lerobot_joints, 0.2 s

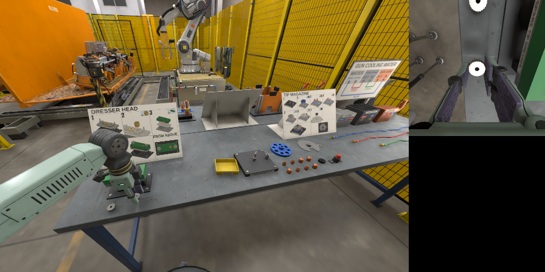R joints -85 102 80 123 74 92 -126, 590 149 61, 0 0 -100, 100 -4 0, 25. Torso joints 607. Base. Camera 241 -23 534, 79 -22 -57, -26 -96 0
{"j1.pos": -85.4, "j2.pos": 102.2, "j3.pos": 80.0, "j4.pos": 122.8, "j5.pos": 74.4, "j6.pos": 91.8, "j7.pos": -126.4, "grip.pos": 21, "t1.pos": 606.5, "forward.pos": 0.0, "left.pos": 0.0, "turn_left.pos": 0.0}

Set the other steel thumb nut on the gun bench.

{"j1.pos": -85.3, "j2.pos": 100.5, "j3.pos": 83.4, "j4.pos": 124.1, "j5.pos": 77.8, "j6.pos": 89.6, "j7.pos": -126.4, "grip.pos": 16, "t1.pos": 606.6, "forward.pos": -0.1, "left.pos": -0.1, "turn_left.pos": 0.0}
